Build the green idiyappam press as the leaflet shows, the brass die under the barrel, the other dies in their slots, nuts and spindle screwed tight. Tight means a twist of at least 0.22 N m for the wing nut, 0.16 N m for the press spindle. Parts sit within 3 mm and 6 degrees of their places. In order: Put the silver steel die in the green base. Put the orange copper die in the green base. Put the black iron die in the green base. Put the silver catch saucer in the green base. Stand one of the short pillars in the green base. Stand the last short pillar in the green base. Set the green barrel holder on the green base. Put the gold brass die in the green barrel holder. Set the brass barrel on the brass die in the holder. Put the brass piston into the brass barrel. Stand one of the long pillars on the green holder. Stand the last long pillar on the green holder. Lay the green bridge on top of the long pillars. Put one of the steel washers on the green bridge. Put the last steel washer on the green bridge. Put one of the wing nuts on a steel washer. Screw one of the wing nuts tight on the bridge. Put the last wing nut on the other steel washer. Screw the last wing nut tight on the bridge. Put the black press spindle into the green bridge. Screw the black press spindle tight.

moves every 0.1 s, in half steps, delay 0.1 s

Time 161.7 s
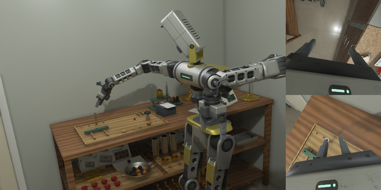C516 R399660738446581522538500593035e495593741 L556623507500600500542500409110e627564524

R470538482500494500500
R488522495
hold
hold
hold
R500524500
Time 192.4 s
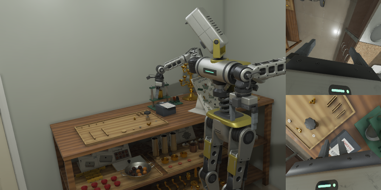C516 R511661757483598497509504600027e587583773 L592623523500600500541500409110e662563540

R484554404499526485500
R486554404501526484500
R486552404501524484500e389526490
R485550411501522484500e395532484
R489546436501518488500
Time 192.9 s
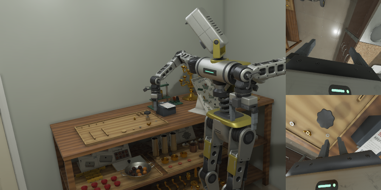C516 R507676732497600500531501595027e559588771 L592623523500600500541500409110e662564540

R495538464499510494500
R500524487499504498500
hold
R500500500
hold
hold
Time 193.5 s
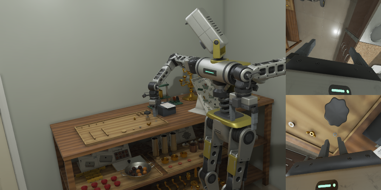C516 R507681727500600500535500594027e552590769 L592623523500600500541500409110e662564540

hold
R498500501
hold
R498500501
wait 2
R500504500
R501518506
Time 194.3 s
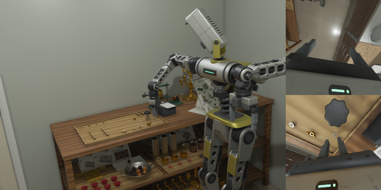C516 R506681727500600500535500594027e552590769 L592623523500600500541500409110e662564540

R501534511
R500538509
R499534503
R500528500
R500524500
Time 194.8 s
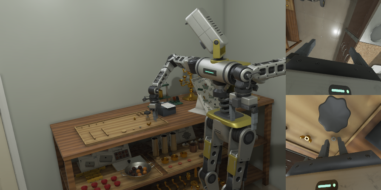C516 R506690729500600500535500594027e548591768 L592623523500600500541500409110e662564540

hold
hold
R500500500
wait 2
R500502500
R500504500
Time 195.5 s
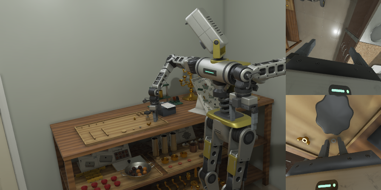C516 R506692729500600500535500594027e547591767 L592623523500600500541500409110e662564540

R500506500
R500506500
R500500500
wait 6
R500502500
R500502500500500500485
hold
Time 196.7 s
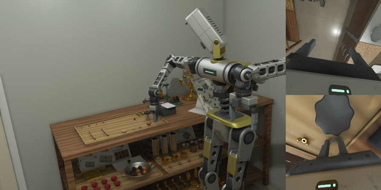C516 R506692729500600500535500594027e547592767 L592623523500600500541500409110e662564540

hold
hold
R500498500
R500478500
R500452500
R500444500
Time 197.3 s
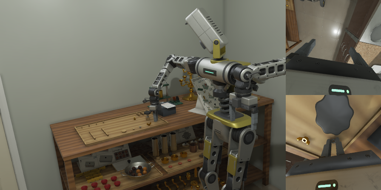C516 R506689729500600500535500594015e550590768 L592623523500600500541500409110e662564540

R500454500
R500474500
hold
hold
hold
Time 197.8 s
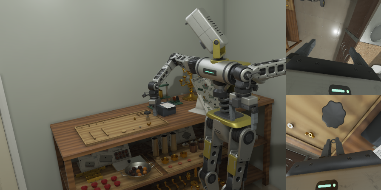C516 R506681729500600500535500594015e553589770 L592623523500600500541500409110e662564540

hold
R508488525500508500500
R519474551500514500500
R529464573500518500500
R532458585499522498500e586480514
R535456590499524498500e590484510
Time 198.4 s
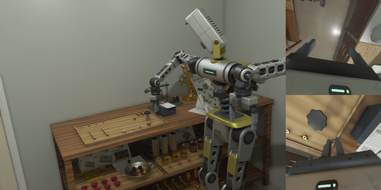C516 R512674743500600500547500588015e568585773 L592623523500600500541500409110e662564540

R533456591500524500500
R535456590500524500500
R535458590502524499500
R532456589500522500500
R532456589500522500500e552494491
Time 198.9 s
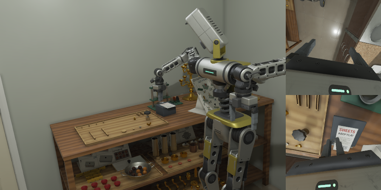C516 R521662767500600500565500576015e588580772 L592623523500600500541500409110e662564540

R535456590500524500500e549498490
R535456590502524499500
R535456590502524499500
R532456589500524500500
R532456589500524500500
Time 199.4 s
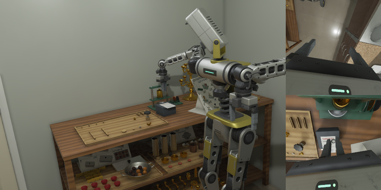C516 R530650791500600499580501560015e597578770 L592623523500600500541500409110e662564540

R535458590502522499500e504494498
R534458588502522499500
R531462583500522500500
R523482562500516500500
R512502537502510499500
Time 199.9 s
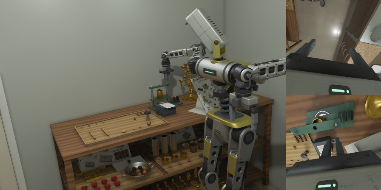C516 R539641812500600499590501543015e596577770 L592623523500600500541500409110e662564540

R506508515502504499500
hold
hold
hold
R490502521
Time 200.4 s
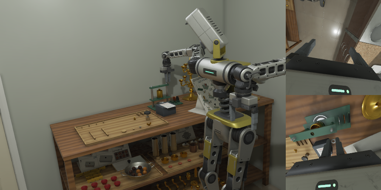C516 R539642814500600500591500542015e596577770 L592623523500600500541500409110e662564540

R484502540e464514509
R483506538e464518509
R488508524
R495508512
R497508504
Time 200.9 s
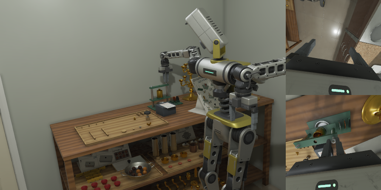C516 R536643821500600500591500542015e588580772 L592623523500600500541500409110e662564540

R500510500
R500510500
R500510500
R500510500
R500510500
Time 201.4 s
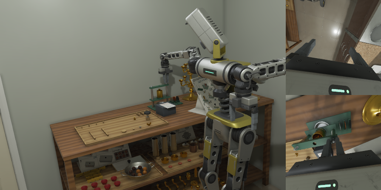C516 R536646822500600500591500542015e588581772 L592623523500600500541500409110e662564540

R500508500
R500508500
R500508500
R500506500
hold
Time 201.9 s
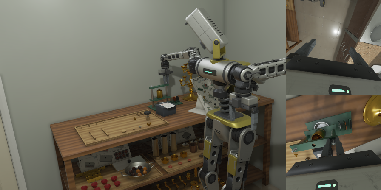C516 R536648822500600500591500542015e588582772 L592623523500600500541500409110e662564540

hold
R500500500500500500511
hold
hold
hold
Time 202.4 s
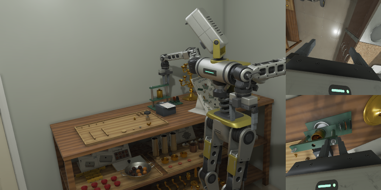C516 R536648822500600500591500542026e588582772 L592623523500600500541500409110e662564540

R500496500
R500470500
R496444493
R483450462500496500500
R465470428500492500500e520484494
R455488408500490500500
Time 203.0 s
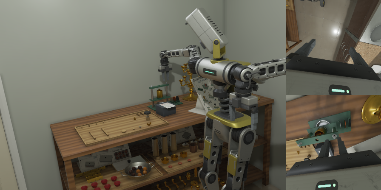C516 R534639816500600500590500544026e591577771 L592623523500600500541500409110e662564540

R450496402500490500500
R450500400500490500500
R450500398500490500500e488498502
R450500398498488501500
R448500399498488501500
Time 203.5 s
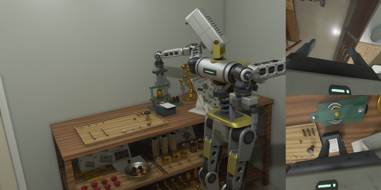C516 R521638790500600501585499552026e589575771 L592623523500600500541500409110e662564540

R449502400497488499500
R450500400497488499500
R450500398500488500500e449514506
R450500398500488500500
R450504400498488501500
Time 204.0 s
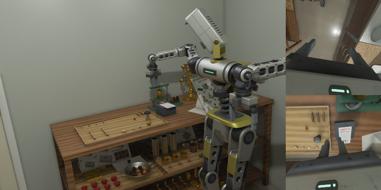C516 R507638763500600501579500561026e576577773 L592623523500600500541500409110e662564540

R451508401498488501500
R450518402500490500500
R450530404500490500500
R456548410498492501500
R459560416498494501500
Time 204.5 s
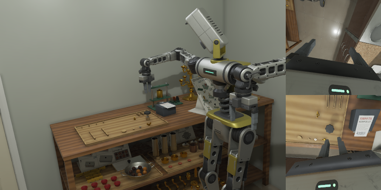C516 R494643737500600500573500569026e555583770 L592623523500600500541500409110e662564540

R462570423500496500500
R461574425500496500500
R462578427
R465578428498496501500
R466578430
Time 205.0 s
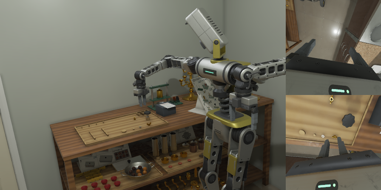C516 R484662716501600500570500571026e536595761 L592623523500600500541500409110e662564540

R467574432500496500500
R476564449
R486550473e476516474
R495526491499500503500e490506489
Re500500500
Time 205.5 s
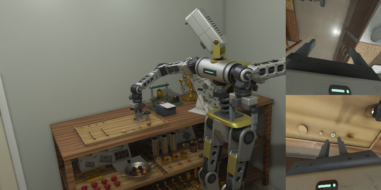C516 R477679704501600500569499573026e526603752 L592623523500600500541500409110e662564540

hold
hold
R500520500
R502540499
R503544501
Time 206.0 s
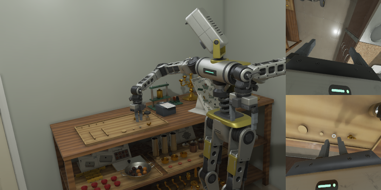C516 R477682703500600500568500573026e526605751 L592623523500600500541500409110e662564540

R501536502
R500530500
R500524500
R500514500
hold
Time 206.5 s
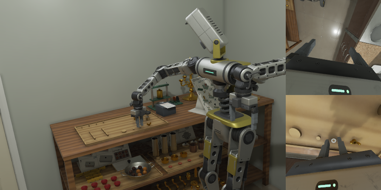C516 R478690703500600500568500573026e525607750 L592623523500600500541500409110e662564540

hold
R500500500500500500486
hold
hold
hold
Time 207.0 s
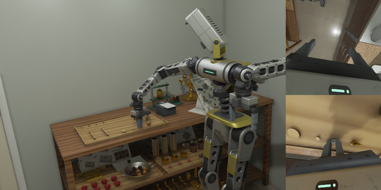C516 R478691703500600500568500573014e525607750 L592623523500600500541500409110e662564540

R500494500
R500474500
R500452500
R500446500
R500454500
R500474500
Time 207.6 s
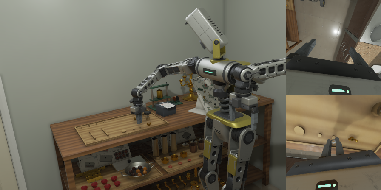C516 R478681703500600500568500573014e527604752 L592623523500600500541500409110e662564540

hold
hold
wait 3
R500502500
hold
hold
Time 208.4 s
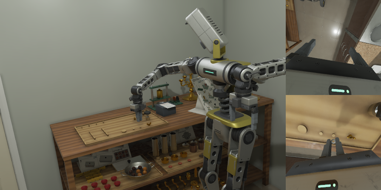C516 R478679703500600500568500573014e527603752 L592623523500600500541500409110e662564540

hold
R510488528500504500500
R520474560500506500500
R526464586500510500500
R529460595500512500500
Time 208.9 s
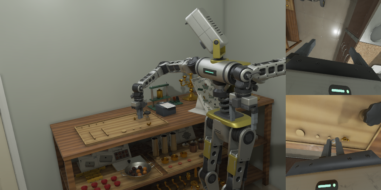C516 R481675714500600500572500570014e533598759 L592623523500600500541500409110e662564540

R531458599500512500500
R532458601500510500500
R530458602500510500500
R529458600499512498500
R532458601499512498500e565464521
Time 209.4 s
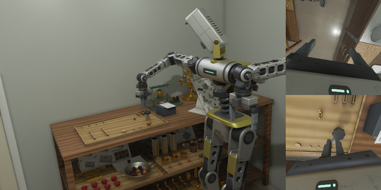C516 R489663741500600499578501562012e551584769 L592623523500600500541500409110e662564540

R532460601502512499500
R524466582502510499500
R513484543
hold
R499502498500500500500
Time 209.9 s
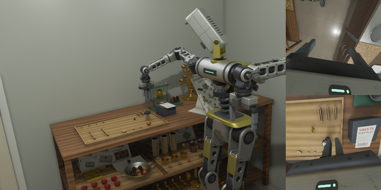C516 R494657757500600500582500557012e561579771 L592623523500600500541500409110e662564540

hold
R500500500500500500515
R498500496500492500500
R497502490500482500500
R495506482500474500500
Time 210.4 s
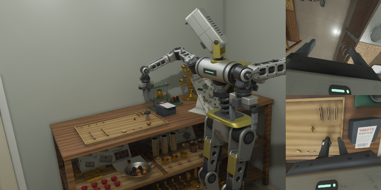C516 R494657756500600500579500562027e561579771 L592623523500600500541500409110e662564540

R493506479500468500500
R493506479500464500500
R493506479500464500500
R493506477500464500500
R493506477500464500500
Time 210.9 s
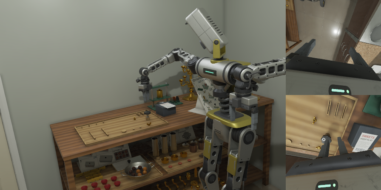C516 R492659750500600500555500583027e557581770 L592623523500600500541500409110e662564540

R493506479500464500500
R493506479500464500500
R493506479500464500500
R495506478500464500500
R495506478500464500500
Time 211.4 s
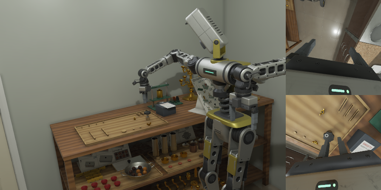C516 R491660744501600500525500597027e554583770 L592623523500600500541500409110e662564540

R493506479501464502500
R493506479501464502500
R493506477500464500500
R494512483500472500500
R497522490500484500500
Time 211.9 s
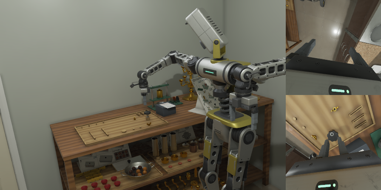C516 R489662739500600500493500600027e551585769 L592623523500600500541500409110e662564540

R500520496500494500500
R499510498500498500500
hold
hold
R500518500
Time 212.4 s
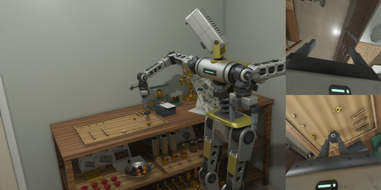C516 R489665738500600500490500600027e549586768 L592623523500600500541500409110e662564540

R500536500
R500540500
R500532500
R500526500
R502522499
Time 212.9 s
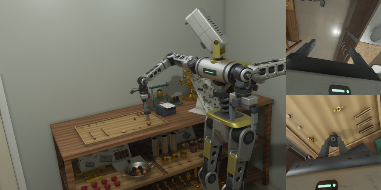C516 R489674738500600500490500600027e547588767 L592623523500600500541500409110e662564540

R502514499
hold
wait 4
R498498501
hold
hold
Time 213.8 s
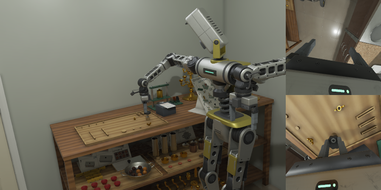C516 R489675738500600500490500600027e546588767 L592623523500600500541500409110e662564540

hold
R500502500
R500504500
R500508500
R500508500
R500508500
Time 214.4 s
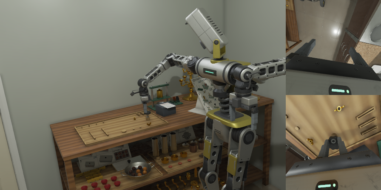C516 R489676738500600500490500600027e546588767 L592623523500600500541500409110e662564540

R500500500
hold
hold
hold
hold
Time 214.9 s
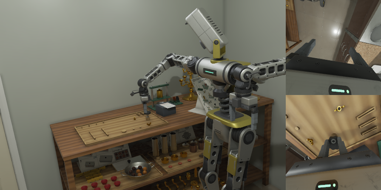C516 R489676738500600500490500600027e546588767 L592623523500600500541500409110e662564540

hold
R500502500
R500502500500500500485
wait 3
R501498502
R501476502500500500497
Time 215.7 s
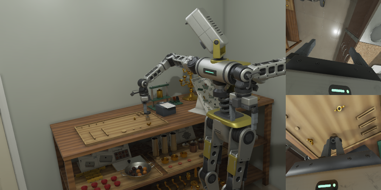C516 R489676738500600500490500600015e546588767 L592623523500600500541500409110e662564540

R500452500
R499446498
R499454498
R500472500
hold
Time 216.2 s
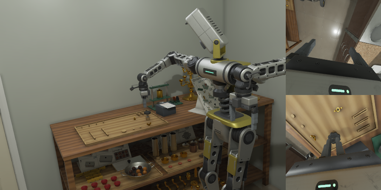C516 R489665738500600500490500600015e549585768 L592623523500600500541500409110e662564540

hold
hold
R508490529500510500500
R520476560500522500500
R528466585498532501500
R532462594500536500500
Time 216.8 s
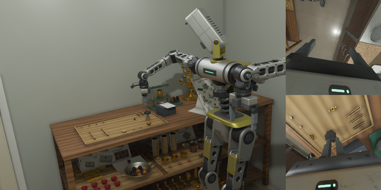C516 R491662746500600500501500600015e556580770 L592623523500600500541500409110e662564540

R533460598500538500500
R533458600500538500500e555472506
R533458600500538500500e545482504
R533460600501536497500e541484501
R533460600502536499500
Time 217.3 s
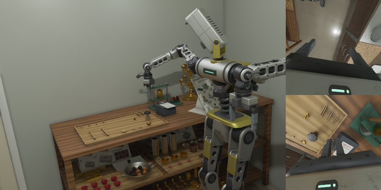C516 R500651773500600500535500594015e570573771 L592623523500600500541500409110e662564540

R533460600500538500500
R533458600500538500500
R531464594502536499500
R522484569502526499500
R512504541500516500500
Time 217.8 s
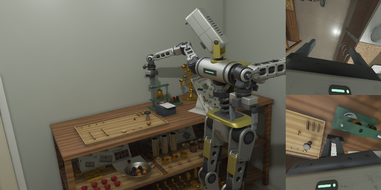C516 R509641798500600500564500577015e574570771 L592623523500600500541500409110e662564540

R505508518
hold
R501500502502500499500
hold
R496500502
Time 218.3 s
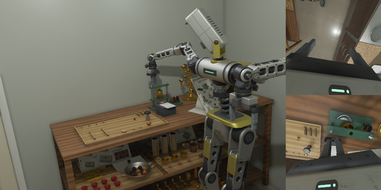C516 R510642802500600500568500574015e573571771 L592623523500600500541500409110e662564540

R482500514
R471500526
R473504523
R486508512
R496508505
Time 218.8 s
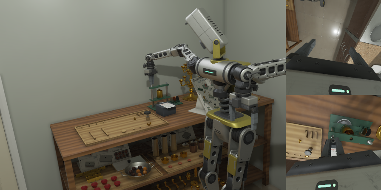C516 R505642806500600500567500574015e567574771 L592623523500600500541500409110e662564540

R499508503
R498510501
R499510498
R499510498
R500510500
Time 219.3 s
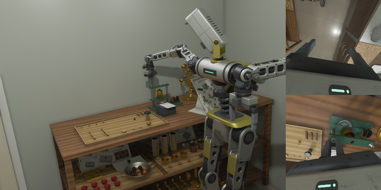C516 R505644806500600500567500574014e566575771 L592623523500600500541500409110e662564540

R500512500
R500514500
R500514500
R500512500
hold
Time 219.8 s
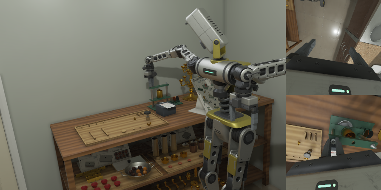C516 R505647806500600500568500574014e566575771 L592623523500600500541500409110e662564540

hold
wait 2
R500502500
R500504500
hold
hold
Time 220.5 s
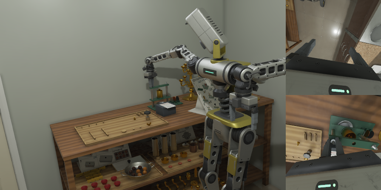C516 R505648806500600500567500574014e566575771 L592623523500600500541500409110e662564540

R500502500500500500511
hold
hold
R498502501
R498498501
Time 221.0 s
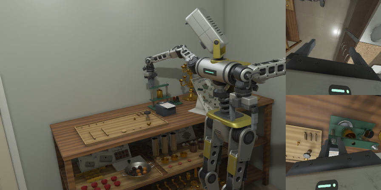C516 R505648806500600500568500574025e566575771 L592623523500600500541500409110e662564540

R498472501e507500501
R498446496500504500500
R491448482500516500500
R478468462500528500504
R460488435500532500500
